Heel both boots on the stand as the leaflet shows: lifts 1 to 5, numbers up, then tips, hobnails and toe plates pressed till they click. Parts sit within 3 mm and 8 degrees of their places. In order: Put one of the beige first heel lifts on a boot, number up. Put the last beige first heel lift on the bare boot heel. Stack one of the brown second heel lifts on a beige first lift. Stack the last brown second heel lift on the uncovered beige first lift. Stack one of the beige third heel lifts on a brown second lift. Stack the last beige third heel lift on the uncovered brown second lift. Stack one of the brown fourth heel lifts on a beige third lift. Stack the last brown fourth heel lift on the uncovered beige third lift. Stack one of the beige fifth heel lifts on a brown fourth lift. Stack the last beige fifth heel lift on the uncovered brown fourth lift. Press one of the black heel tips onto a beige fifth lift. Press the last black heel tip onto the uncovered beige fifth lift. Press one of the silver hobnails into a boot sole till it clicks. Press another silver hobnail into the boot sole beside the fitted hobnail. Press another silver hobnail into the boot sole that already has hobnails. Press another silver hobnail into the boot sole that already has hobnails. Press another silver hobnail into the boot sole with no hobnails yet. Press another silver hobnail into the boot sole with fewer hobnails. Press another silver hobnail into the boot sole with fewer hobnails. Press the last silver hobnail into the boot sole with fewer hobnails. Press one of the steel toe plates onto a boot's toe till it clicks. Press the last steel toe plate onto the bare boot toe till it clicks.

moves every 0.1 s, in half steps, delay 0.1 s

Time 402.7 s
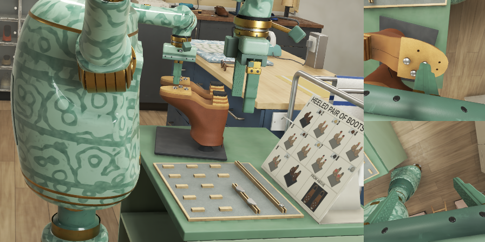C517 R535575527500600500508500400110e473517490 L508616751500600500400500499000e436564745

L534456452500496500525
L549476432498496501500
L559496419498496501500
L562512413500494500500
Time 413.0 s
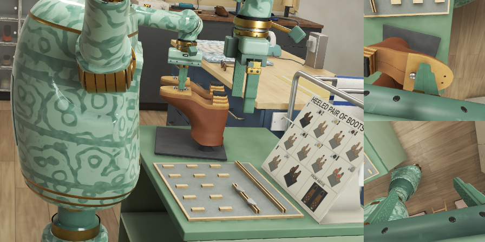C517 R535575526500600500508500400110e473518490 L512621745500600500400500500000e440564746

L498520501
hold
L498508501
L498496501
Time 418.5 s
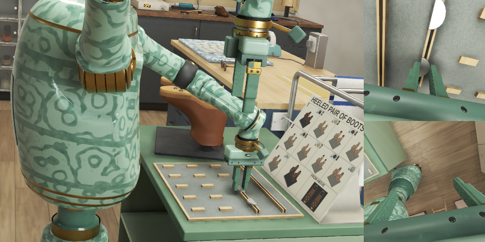C517 R535575526500600500508500400110e473518490 L561673662500600500404500473019e513602715

L498438504
L493424510500502500500
L490410523
L485406534500504503500
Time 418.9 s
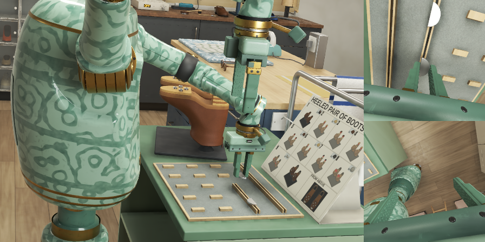C517 R535575526500600500508500400110e473518490 L560658664501600500403501474019e512593720

L478406547500506503500
L472412556
L470422566500504503500
L466430574500504503500
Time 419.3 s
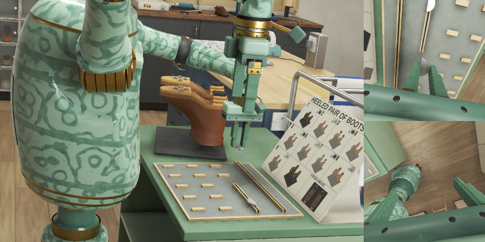C517 R535575526500600500508500400110e473518490 L555639675501600500403501477019e505582731

L462436579500504500500
L462442582500504500500
L460450586500506503500
L458454587
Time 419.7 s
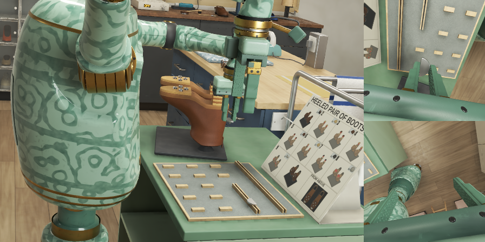C517 R535575526500600500508500400110e473518490 L547626692501600500402501480019e490574741

L456460591501504502500
L456464594500504500500
L456470594500504500500
L454472595501504502500
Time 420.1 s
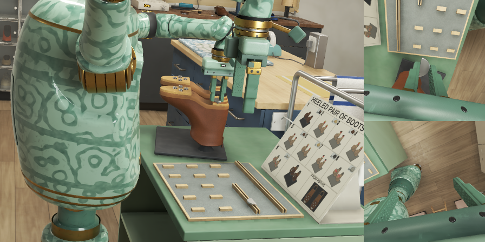C517 R535575526500600500508500400110e473518490 L537617712501600499401501484019e471570747

L454476595501506502500
L456478594
L454482595500504500500
L453486596500504500500
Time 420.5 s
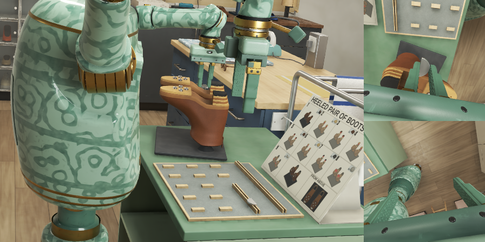C517 R535575526500600500508500400110e473518490 L527612733500600500401500487019e455566748

L454488598500504500500
L456490597501504502500
L456494594501504502500
L454498595502504499500
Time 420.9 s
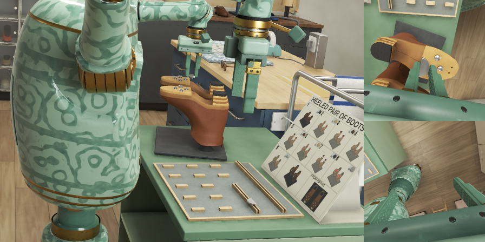C517 R535575526500600500508500400110e473518490 L517610754500600499400500491019e445564747

L453502596502504499500e478504497
L453504596503504500500
L454510595503504500500
L456516591501504502500
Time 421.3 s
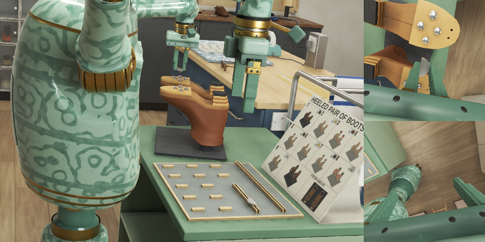C517 R535575527500600500508500400110e473518490 L507611775500600499400500494019e441565746

L464522578503504500500
L473524561503504500500
L484524538503504500500
L492522519502504499500
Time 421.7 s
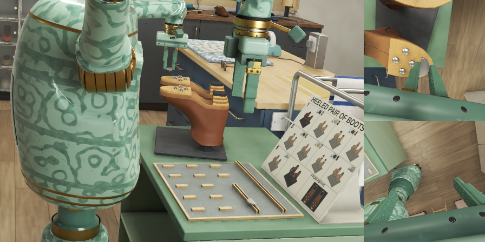C517 R535575527500600500508500400110e473518490 L500616790500600499400500497019e443565747

L498512507
L500502503
hold
hold
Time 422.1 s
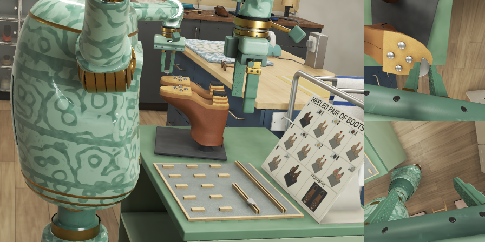C517 R535575527500600500508500400110e473518490 L499618792500600500400500498019e443566747

hold
hold
L500500497
hold
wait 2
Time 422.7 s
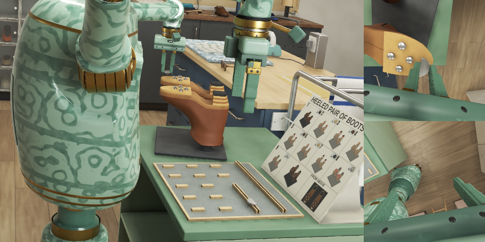C517 R535575526500600500508500400110e473518490 L499618792500600500400500499019e443566747

L500504500500502500500
L500510500
L498514501
L497514500
L499512498
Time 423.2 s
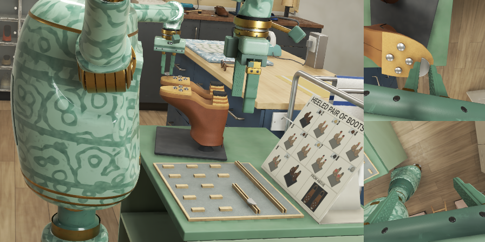C517 R535575527500600500508500400110e473518490 L499621792500600500400500499019e443566747

L500510500500500500510
L500506500500500500507
hold
hold
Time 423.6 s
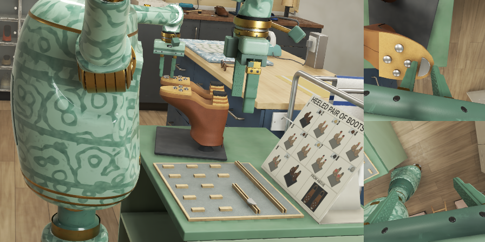C517 R535575527500600500508500400110e473518490 L499623792500600500400500499026e443566747

hold
L502490499
L506482498
L506486498
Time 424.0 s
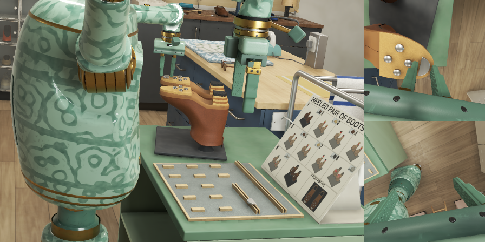C517 R535575527500600500508500400110e473518490 L500621792500600500400500499026e443566747

hold
hold
L497498500500500500474
hold
L500500500
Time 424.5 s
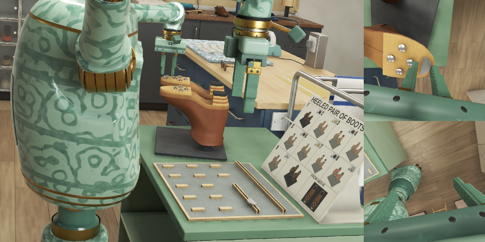C517 R535575527500600500508500400110e473518490 L500620792500600500400500499002e443566747

hold
hold
L500508500
L499516498
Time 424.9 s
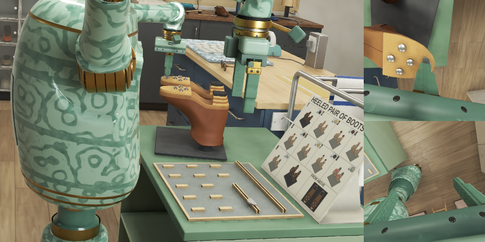C517 R535575527500600500508500400110e473518490 L500620792500600500400500499000e443566747

L497518500
L498520501
L498520501
hold
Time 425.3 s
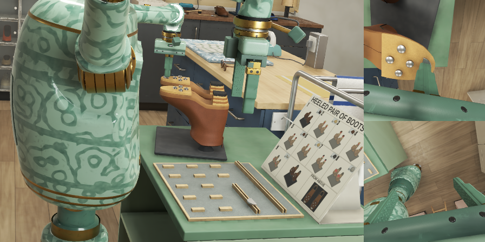C517 R535575526500600500508500400110e473518490 L500622792501600501400501499000e443566747

L500506500
L500496500
L500492500
hold
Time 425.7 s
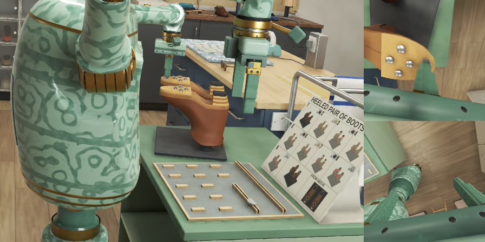C517 R535575527500600500508500400110e473518490 L500622792500600500400500499000e443566747

hold
hold
hold
hold
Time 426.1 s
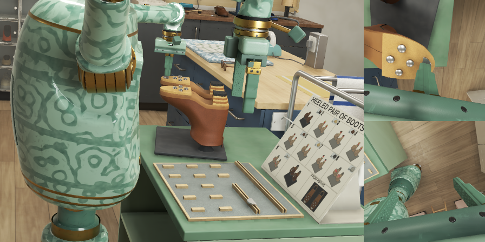C517 R535575526500600500508500400110e473518490 L500621792500600500400500499000e443566747

L497498500
hold
L498500501
hold
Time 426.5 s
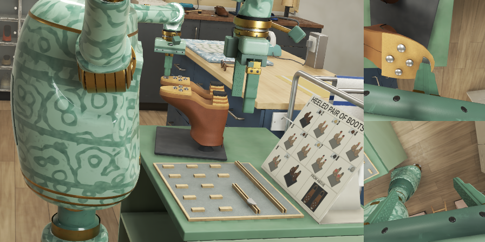C517 R535575526500600500508500400110e473518490 L500621792500600500400500499000e443566747

hold
hold
L500480497
L502462493e497504500
L512452473
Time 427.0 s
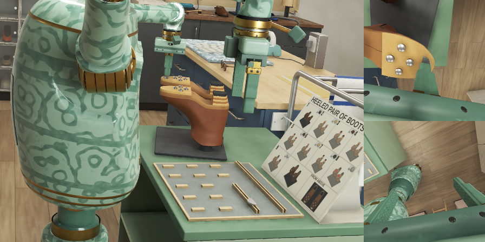C517 R535575527500600500508500400110e473518490 L500618792500600500400500499000e443566747

L522452450498498501530
L531462429498496501500
L540476411500496500500
L542488403498496501500
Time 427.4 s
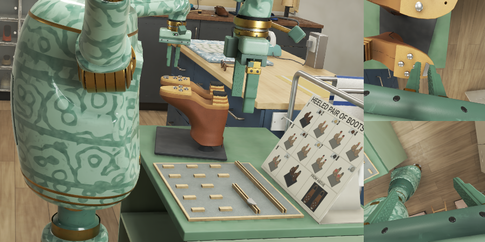C517 R535575526500600500508500400110e473517490 L505609780500600500400500498030e441564746

L544498399498496501500
L544506399498496501500
L543510402498496501500
L543514402497496500500
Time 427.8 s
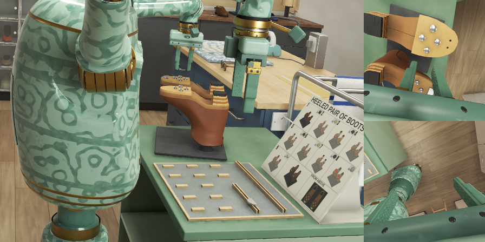C517 R535575526500600500508500400110e473517490 L515609758500600501400500494030e445564747

L544518399497496500500
L543520402497496500500
L542522403500496500500
L540524404500496500500
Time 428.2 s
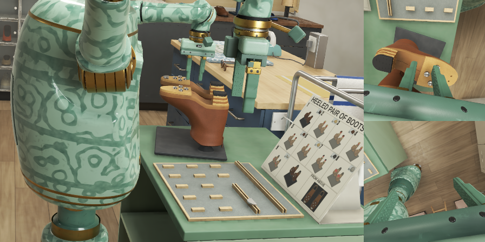C517 R535575526500600500508500400110e473517490 L524613737500600500400500491030e455566748

L542524403497496500500
L543526404497496500500
L541528406500496500500e578516491
L540530407500496500500
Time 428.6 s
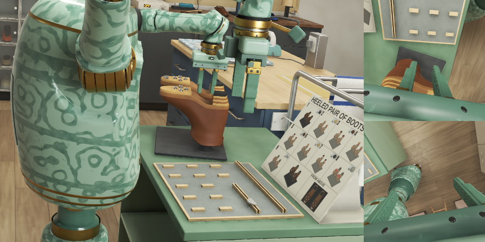C517 R535575527500600500508500400110e473517490 L534619716500600500401500488030e471571747

L540530407500496500500
L538534408500496500500
L539534410499496498500
L539536410499496498500
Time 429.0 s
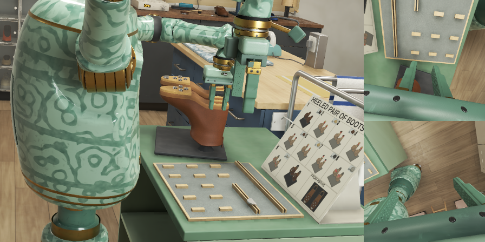C517 R535575526500600500508500400110e473517490 L543626696499600500401499485030e490575741

L539538410499496498500
L538540408499496498500
L538542411499496498500
L537546414500496500500
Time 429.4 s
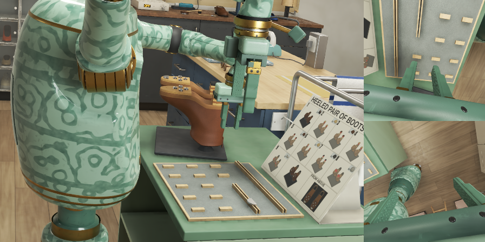C517 R535575526500600500508500400110e473517490 L551635675499600500402499481030e507582729

L537548414500496500500
L536552415500496497500
L536556419500496497500
L535562423499496498500
